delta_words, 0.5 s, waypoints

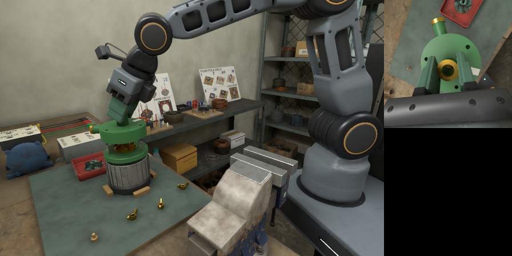R -166 132 479, -49 86 12, 25 1 97, 29. Base. Camera 1259, -1 34 94, 100 2 0

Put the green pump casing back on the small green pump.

R left 2 down 1 away 1 cw 1 close 27 B500500500
